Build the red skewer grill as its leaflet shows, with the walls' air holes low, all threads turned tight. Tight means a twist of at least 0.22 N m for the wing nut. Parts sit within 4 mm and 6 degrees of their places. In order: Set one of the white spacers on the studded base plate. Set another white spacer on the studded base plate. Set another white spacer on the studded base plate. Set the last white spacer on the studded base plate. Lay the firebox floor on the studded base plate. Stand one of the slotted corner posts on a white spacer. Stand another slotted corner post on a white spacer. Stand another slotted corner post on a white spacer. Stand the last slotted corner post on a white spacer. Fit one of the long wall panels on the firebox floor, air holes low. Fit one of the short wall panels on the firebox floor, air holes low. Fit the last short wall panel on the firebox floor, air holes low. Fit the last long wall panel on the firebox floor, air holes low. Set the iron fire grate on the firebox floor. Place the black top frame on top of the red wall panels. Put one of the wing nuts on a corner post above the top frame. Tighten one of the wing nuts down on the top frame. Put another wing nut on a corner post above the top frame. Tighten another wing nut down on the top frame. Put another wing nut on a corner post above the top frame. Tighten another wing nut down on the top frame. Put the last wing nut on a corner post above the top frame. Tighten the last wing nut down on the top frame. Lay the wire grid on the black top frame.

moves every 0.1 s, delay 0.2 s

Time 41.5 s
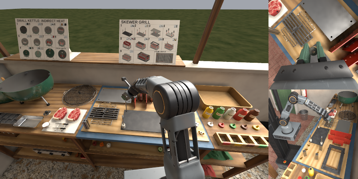C540 R480636391448578536557500582021e526554303

R500530500
R500536500
R500540500
R500541500
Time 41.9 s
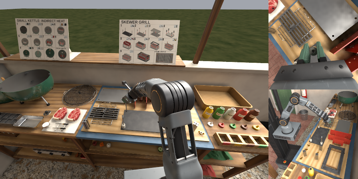C540 R480646391448578536557500582021e524558308

R501539500
R501535500
R500526500
R500517500
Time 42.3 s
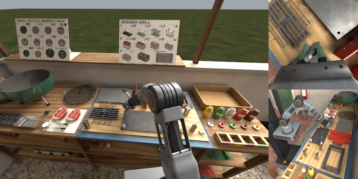C540 R480663391448578536557500582021e522566316

R501509500
hold
R500500500500500500518
hold
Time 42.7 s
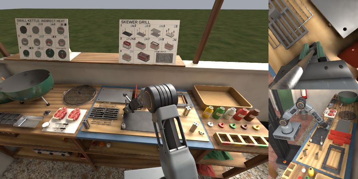C540 R480670391448578536557500582021e521568318

hold
hold
hold
hold
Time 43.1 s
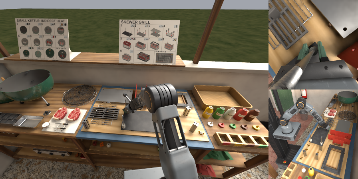C540 R480670391448578536557500582036e521568318

hold
hold
R508488496501501500500
R517474491502503500500
R528458491506504499500
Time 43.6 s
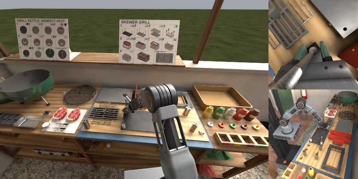C540 R481668391449578537558500582039e522567317

R534449495510504496500
R537444506515504492500
R536445518519504489500
R533451530520503486500
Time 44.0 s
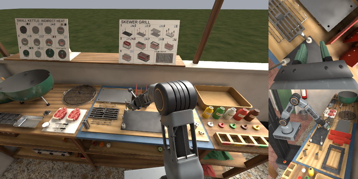C540 R495648390456574551562484577039e529554303

R530457536520503483500
R524466536517502483500
R519474532513502485500
R516479532512503486500
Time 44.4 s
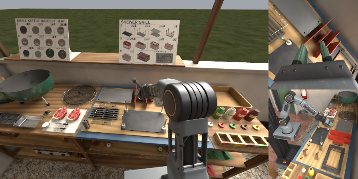C540 R508629403474564572557450565039e532550297

R515480532511503486500
R513482531510502486500
R511483530508502487500
R510485529507502488500
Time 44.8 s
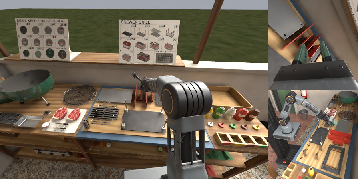C540 R514621416489556582547430554039e531553301

R510486530506503487500
R512485535507504485500
R513484541508505483500
R515485548509507481500
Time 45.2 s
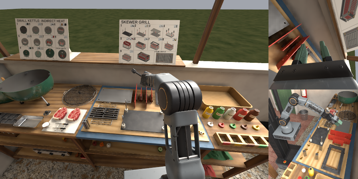C540 R519615430503548588534417544039e530558308

R515489549508507480500
R512500539505506484500
R508509525502504490500
R503507511501502495500
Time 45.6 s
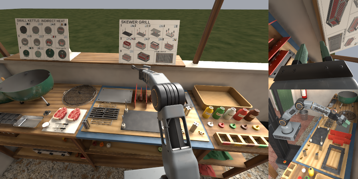C540 R525611448523536590514407534039e527571322

R501502504501501498500
hold
hold
hold
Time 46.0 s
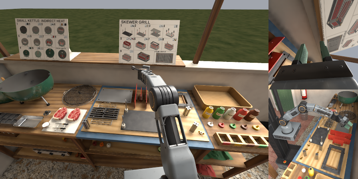C540 R526613451527534590510406532039e526575325

B500500494
B499500485
B498500472
R502500500 B497500461
R502500500 B497500451
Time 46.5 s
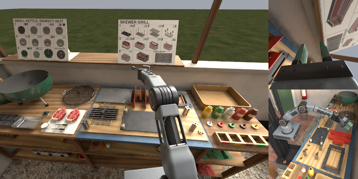C540 R526613451527534590510406532039e527575325

B496500443
R501500500 B496500436
B495500430
R501500500 B495500425
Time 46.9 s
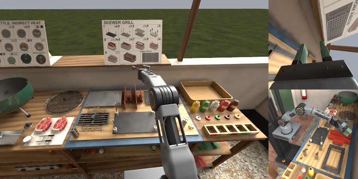C540 R527613451527534590510406532039e529575325

B495500421
B495500420
B494500420
B494500422
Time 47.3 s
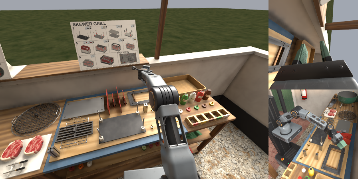C540 R527613451527534590511406532039e529575325

B495500424
B495500429
B495500435
B496500444
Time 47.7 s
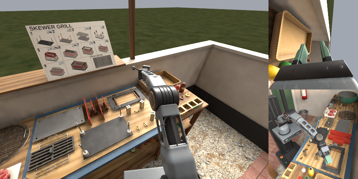C540 R527613451527534590511406532039e529575325

B497500453
R499500500 B498500463
B498500474
R499500500 B499500485
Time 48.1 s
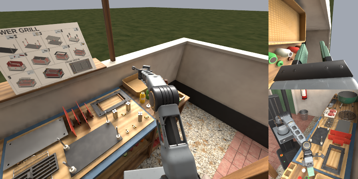C540 R527613451526534590511406532039e528575325

R497500500 B497500495
R498500500 B488500500
B473500501
B459500501
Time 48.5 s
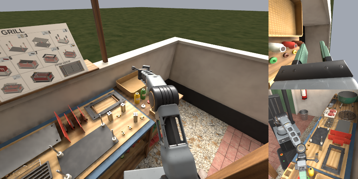C540 R526613451526534590510406532039e526575323

B449500500
B444500499
B444500499
B449500499
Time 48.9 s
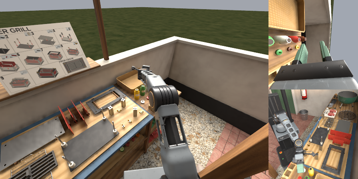C540 R526613451527534590510406532039e527575322

B459500499
B472500499
B487500500
B498500504
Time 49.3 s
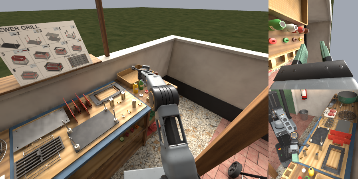C539 R526613451527534590511406532039e527575324

B502500513
B502500524
R498499499 B502500535
B503500543
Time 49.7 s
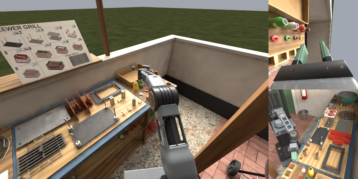C540 R526613451527534590511406532039e526575325

B504500550
R499500500 B504500556
B504501563
B505501569
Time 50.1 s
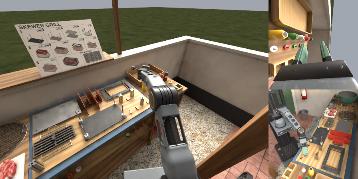C540 R526613451527534590511406532039e524575325

B506501574
R499500500 B506501578
B506501581
B506501582
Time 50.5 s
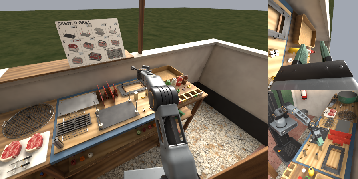C540 R526613451527534590511406532039e524575325

B506501583
B506501582
B506501580
B506501578
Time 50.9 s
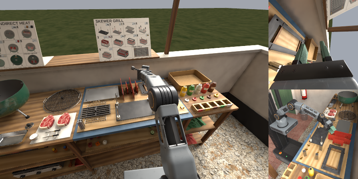C540 R525613451527534590510406532039e524575325

B505501574
B505501568
B504501562
R501500500 B504501556
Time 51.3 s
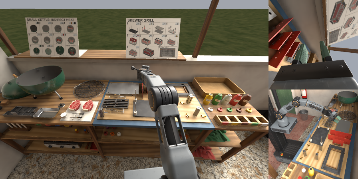C540 R525613451527534590510406532039e524575325

B503501548
B503501540
R501500501 B502501531
R502500501 B501501522
